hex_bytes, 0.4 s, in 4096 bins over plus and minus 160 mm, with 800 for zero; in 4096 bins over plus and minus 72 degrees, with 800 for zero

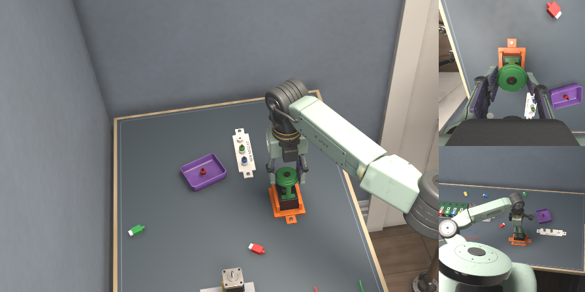R 71 1088 895, 0 100 0, -99 0 -12, 53. Base. Camera 1190, -6 74 68, 100 8 0

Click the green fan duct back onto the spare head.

802803828800800800A2D800800800
